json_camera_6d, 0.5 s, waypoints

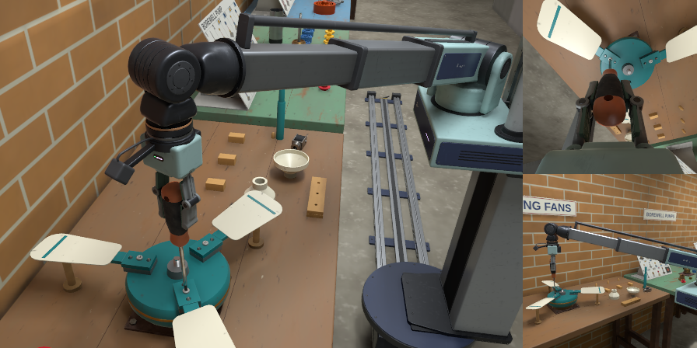R -129 58 734, -2 84 54, -82 -32 46, 34. Base. Camera 1601, 2 -84 -54
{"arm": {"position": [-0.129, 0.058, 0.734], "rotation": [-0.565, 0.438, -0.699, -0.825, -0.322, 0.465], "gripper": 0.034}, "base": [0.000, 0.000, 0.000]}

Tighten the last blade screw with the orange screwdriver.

{"arm": {"position": [-0.127, 0.054, 0.732], "rotation": [-0.048, 0.541, -0.840, -0.999, -0.044, 0.029], "gripper": 0.025}, "base": [0.000, 0.000, 0.000]}
